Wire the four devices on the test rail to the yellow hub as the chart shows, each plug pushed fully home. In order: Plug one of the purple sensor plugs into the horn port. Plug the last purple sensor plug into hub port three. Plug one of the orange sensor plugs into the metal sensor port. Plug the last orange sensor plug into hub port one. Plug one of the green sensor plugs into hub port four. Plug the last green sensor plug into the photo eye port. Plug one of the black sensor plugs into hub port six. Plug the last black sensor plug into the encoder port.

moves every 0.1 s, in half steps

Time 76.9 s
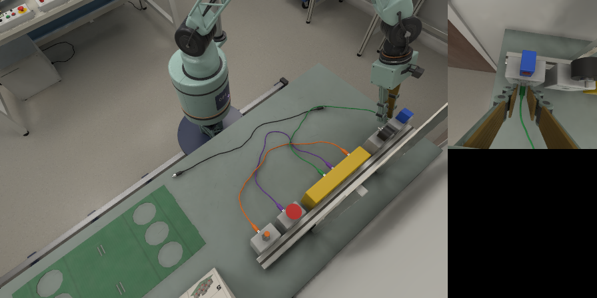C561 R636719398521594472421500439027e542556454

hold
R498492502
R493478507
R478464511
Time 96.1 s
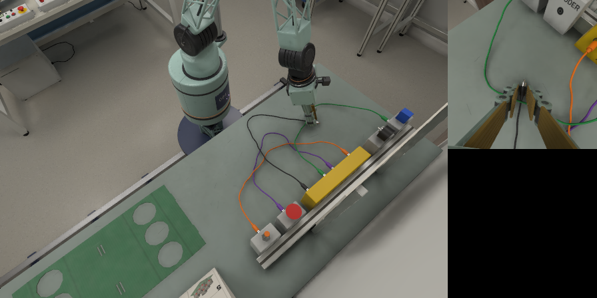C561 R571731405532594492476500403022e509542442

hold
R500502500500500500490
R500502500500500500490
R500502500500500500490
hold
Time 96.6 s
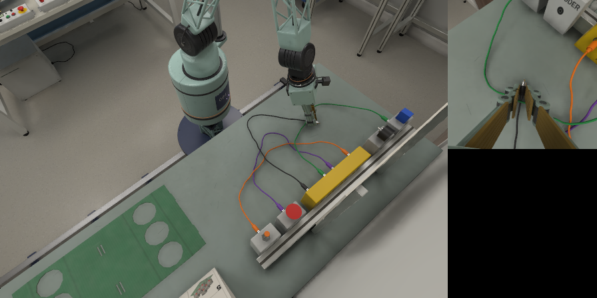C561 R571731405532594492476500403014e509542442

R502500500500500500493
R502500500500500500493
R502500500500500500493
R500500498
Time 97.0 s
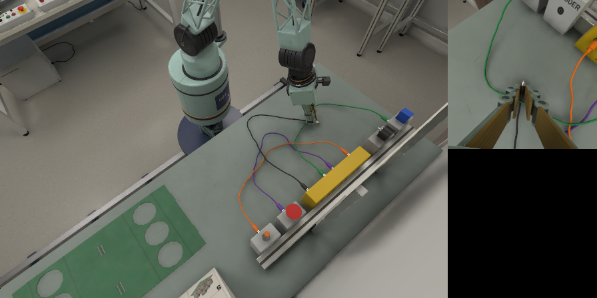C561 R571731405532594492476500403012e509542442

R500494498
R500482500
R502470500500502500500
R506466497500506500500
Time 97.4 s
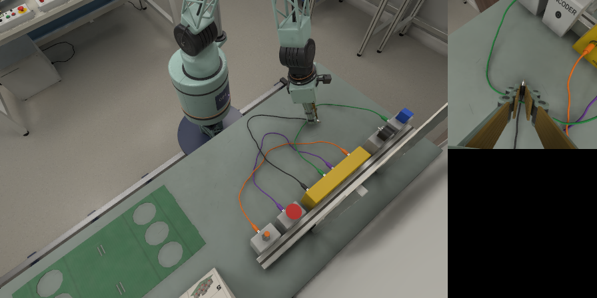C561 R571727405533594492475500403012e506541445

R510466497500508500500
R512464498500510500500
R513462496500510500500
R521468491500512500500
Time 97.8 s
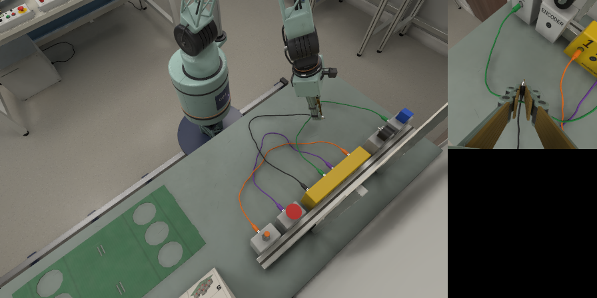C561 R574719404532594490469500405012e502537451

R534476487500514500500
R540480485500514500500
R540480485498514500500
R547482484498516498500
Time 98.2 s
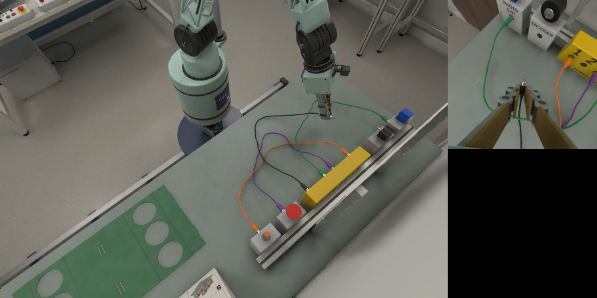C561 R581715401530594487459500409012e503537453

R555490481498520498500
R562496478500520498500
R564498477498522498500
R566504473498524498500
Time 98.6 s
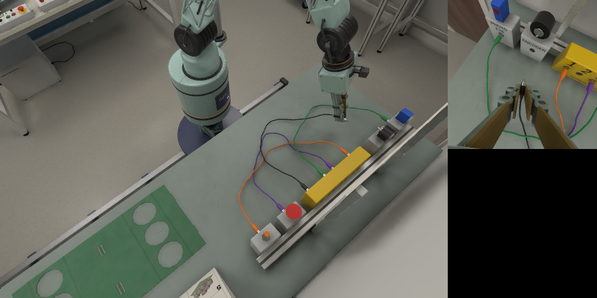C561 R594713396527595482446500416012e511540452

R571510469498526498500
R565516465498528498500
R555520465498530498500
R539522469496528497500
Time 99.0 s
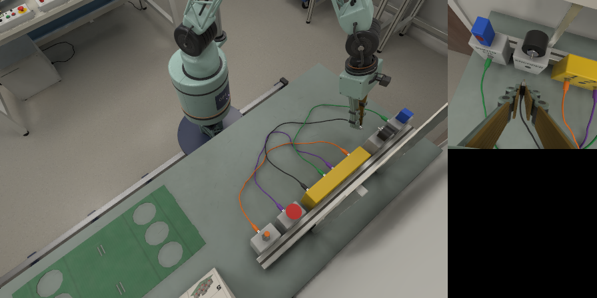C561 R608716389523595477429500429012e523547448

R523518479496524497500
R512508488496516497500
R503504494
R498502500
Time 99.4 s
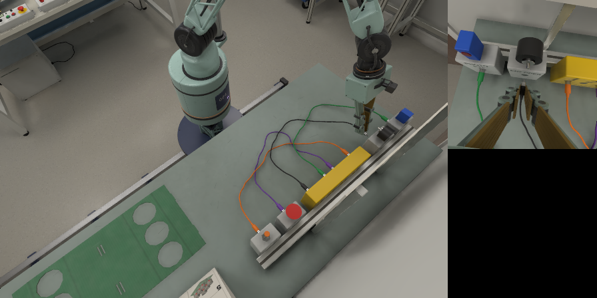C561 R611719386520594473421499438012e528550447

hold
hold
hold
hold
R503500496
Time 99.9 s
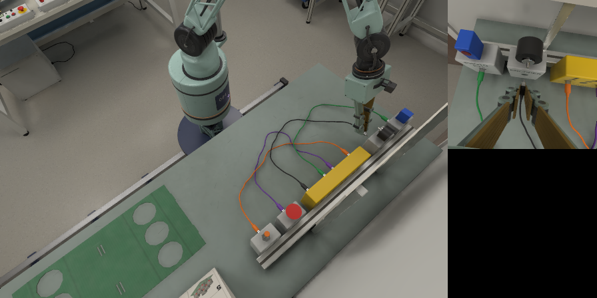C561 R611719386520594473421500438012e528549447

R505500495
R505500493
R505500493
R505500493
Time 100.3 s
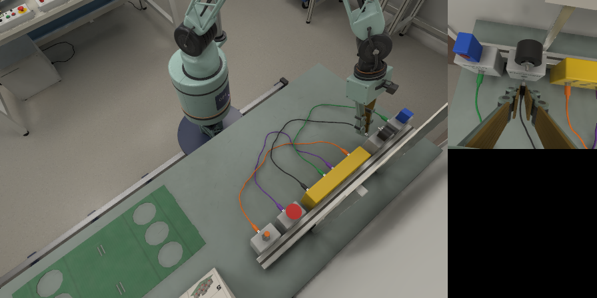C561 R612719384520594474421500438012e529550446

R507500493
R507498491
R507498491
R508500489
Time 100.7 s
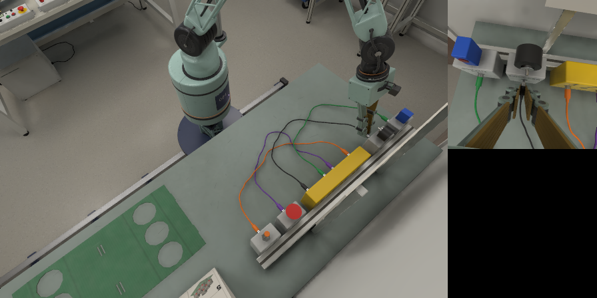C561 R613719383520594474421500438012e530551445

R510500489
R510500487
R512498488
R510498487
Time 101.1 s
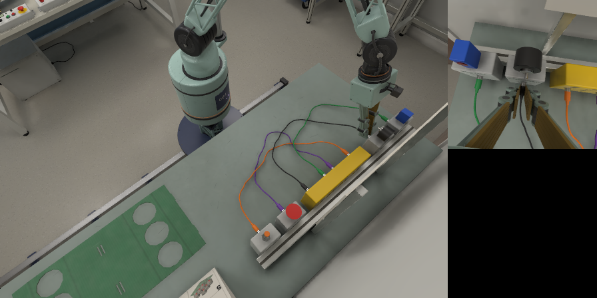C561 R614719381520595474421500438012e530552445

hold
hold
R505500497498500498510
R502500500
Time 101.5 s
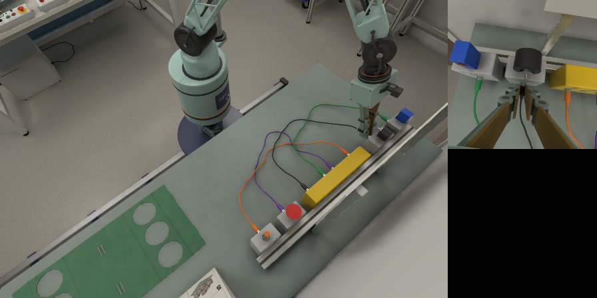C561 R614719381520594474421500438012e530551444

R500500502
hold
R498500502
R498498502500500500490
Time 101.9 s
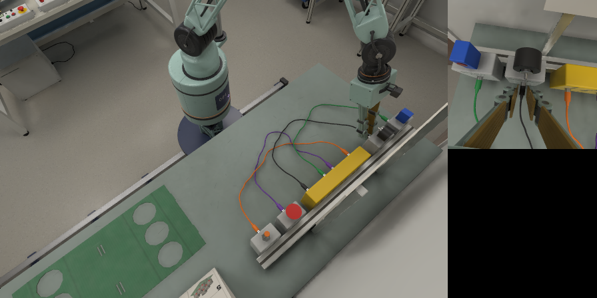C561 R614719382521594474421500438023e530551445

hold
R500500500
hold
hold
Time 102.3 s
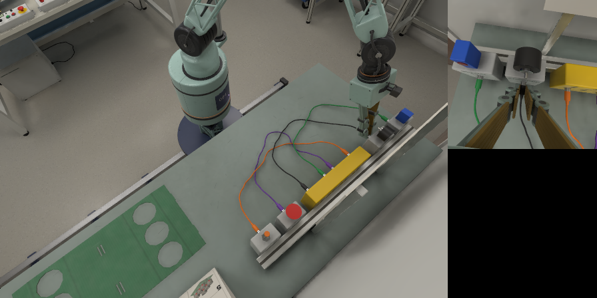C561 R614719382521594474421500438014e530551445

R500500500500500500513
hold
hold
hold
hold
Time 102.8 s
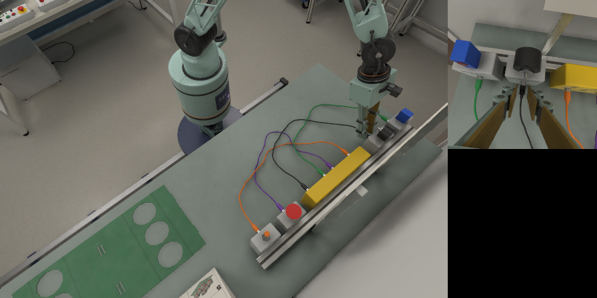C561 R614719382521594474421500438027e530551445

hold
R500494502
R495480505
R486460512
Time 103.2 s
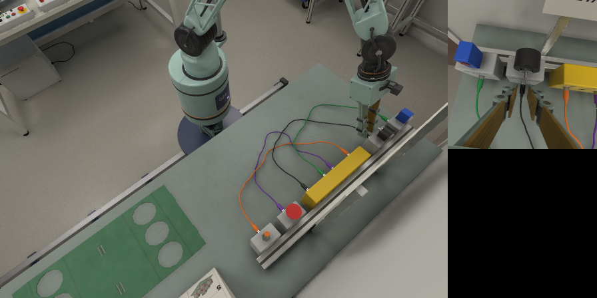C561 R613716383521594474421500438027e528550446

R473438517
R452430512
R426436498
R411450484
